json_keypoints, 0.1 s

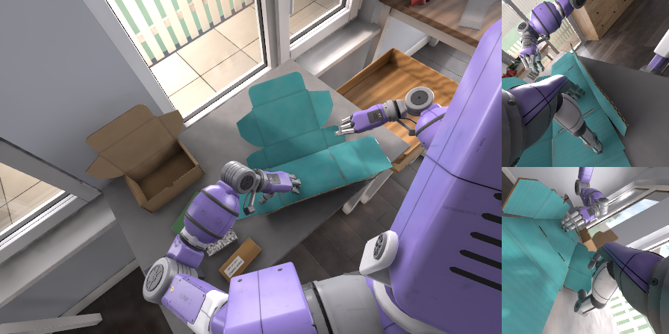R 548 -162 45, 38 44 -81, -19 90 39, 31, tips 16 15 108, 16 79 108, 6 44 74, -10 40 66. L 401 104 19, 2 4 -100, -4 100 4, 96, tips 15 12 123, 21 -106 124, 4 -106 125, -13 -107 122. Base. Camera 129 151 795, 46 2 -89, -23 -96 -14
{"right": {"points": [502.4, -215.0, 142.8, 552.7, -185.3, 34.8, 542.7, -139.1, 55.1], "thumb": [16.0, 14.8, 107.6], "index": [15.8, 78.6, 108.4], "middle": [6.5, 43.9, 73.9], "ring": [-10.1, 40.4, 65.8]}, "left": {"points": [399.3, 99.7, 138.9, 398.7, 162.2, 21.2, 403.9, 46.4, 16.8], "thumb": [15.0, 12.1, 123.0], "index": [21.1, -106.0, 124.1], "middle": [4.0, -106.3, 125.1], "ring": [-12.5, -106.9, 121.6]}, "base": [0.0, 0.0, 0.000]}

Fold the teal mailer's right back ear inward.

{"right": {"points": [530.7, -205.3, 122.9, 579.9, -175.0, 14.6, 569.6, -128.6, 35.3], "thumb": [16.0, 14.9, 107.5], "index": [15.6, 78.6, 108.3], "middle": [6.5, 43.9, 74.0], "ring": [-10.2, 40.4, 65.9]}, "left": {"points": [399.9, 97.9, 128.2, 397.3, 166.0, 13.6, 402.5, 50.5, 3.6], "thumb": [15.0, 12.0, 123.1], "index": [21.1, -105.6, 124.2], "middle": [4.2, -98.8, 128.2], "ring": [-12.6, -106.9, 121.5]}}
